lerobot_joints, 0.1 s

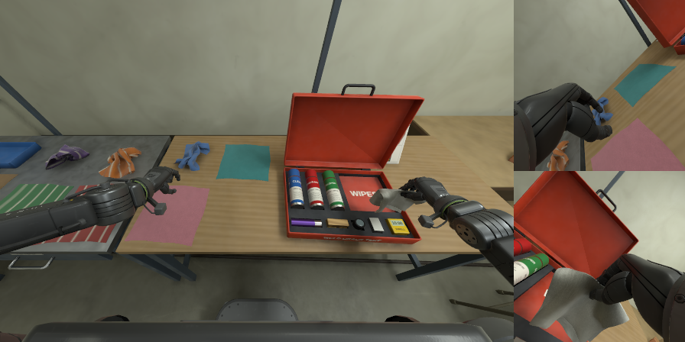R joints -47 58 38 120 41 -26 27, 440 -466 185, 47 -3 -88, 88 -6 47, 0, tips 12 31 105, 17 44 106, 3 42 107, -11 39 102, -23 40 92. L joints 85 84 -108 137 14 -46 78, 456 259 196, 34 -5 -94, -93 16 -34, 15, tips 13 -20 105, 13 -59 105, 5 -37 62, -8 -34 56, -18 -33 50. Torso joints 768. Base. Head 0 49. Camera 130 0 636, 66 0 -75, 0 -100 0
{"right_j1.pos": -47.5, "right_j2.pos": 58.3, "right_j3.pos": 38.3, "right_j4.pos": 119.6, "right_j5.pos": 41.3, "right_j6.pos": -26.4, "right_j7.pos": 26.6, "right_grip.pos": 0, "right_thumb_x.pos": 12.4, "right_thumb_y.pos": 30.7, "right_thumb_z.pos": 105.4, "right_index_x.pos": 17.0, "right_index_y.pos": 43.8, "right_index_z.pos": 105.9, "right_middle_x.pos": 2.9, "right_middle_y.pos": 42.1, "right_middle_z.pos": 106.5, "right_ring_x.pos": -10.7, "right_ring_y.pos": 39.0, "right_ring_z.pos": 102.0, "right_little_x.pos": -23.4, "right_little_y.pos": 40.0, "right_little_z.pos": 91.9, "left_j1.pos": 84.6, "left_j2.pos": 83.9, "left_j3.pos": -107.7, "left_j4.pos": 137.5, "left_j5.pos": 14.0, "left_j6.pos": -45.9, "left_j7.pos": 78.1, "left_grip.pos": 19, "left_thumb_x.pos": 12.5, "left_thumb_y.pos": -20.0, "left_thumb_z.pos": 104.6, "left_index_x.pos": 13.1, "left_index_y.pos": -58.9, "left_index_z.pos": 105.4, "left_middle_x.pos": 5.0, "left_middle_y.pos": -36.9, "left_middle_z.pos": 62.1, "left_ring_x.pos": -8.3, "left_ring_y.pos": -33.8, "left_ring_z.pos": 55.5, "left_little_x.pos": -18.2, "left_little_y.pos": -33.0, "left_little_z.pos": 50.2, "t1.pos": 768.0, "forward.pos": 0.0, "left.pos": 0.0, "turn_left.pos": 0.0, "pan.pos": 0.1, "tilt.pos": 48.8}

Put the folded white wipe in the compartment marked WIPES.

{"right_j1.pos": -44.5, "right_j2.pos": 58.0, "right_j3.pos": 35.5, "right_j4.pos": 118.2, "right_j5.pos": 43.6, "right_j6.pos": -28.1, "right_j7.pos": 22.9, "right_grip.pos": 0, "right_thumb_x.pos": 13.8, "right_thumb_y.pos": 47.3, "right_thumb_z.pos": 99.7, "right_index_x.pos": 16.5, "right_index_y.pos": 34.7, "right_index_z.pos": 103.0, "right_middle_x.pos": 3.7, "right_middle_y.pos": 35.8, "right_middle_z.pos": 103.3, "right_ring_x.pos": -10.4, "right_ring_y.pos": 37.7, "right_ring_z.pos": 101.3, "right_little_x.pos": -23.4, "right_little_y.pos": 40.2, "right_little_z.pos": 91.8, "left_j1.pos": 84.5, "left_j2.pos": 83.9, "left_j3.pos": -107.7, "left_j4.pos": 137.4, "left_j5.pos": 13.9, "left_j6.pos": -45.9, "left_j7.pos": 78.2, "left_grip.pos": 19, "left_thumb_x.pos": 12.7, "left_thumb_y.pos": -20.1, "left_thumb_z.pos": 104.6, "left_index_x.pos": 13.0, "left_index_y.pos": -58.9, "left_index_z.pos": 105.4, "left_middle_x.pos": 4.9, "left_middle_y.pos": -37.5, "left_middle_z.pos": 61.8, "left_ring_x.pos": -8.4, "left_ring_y.pos": -33.9, "left_ring_z.pos": 56.0, "left_little_x.pos": -18.0, "left_little_y.pos": -33.3, "left_little_z.pos": 49.4, "t1.pos": 768.2, "forward.pos": 0.0, "left.pos": 0.0, "turn_left.pos": 0.0, "pan.pos": 0.2, "tilt.pos": 48.7}
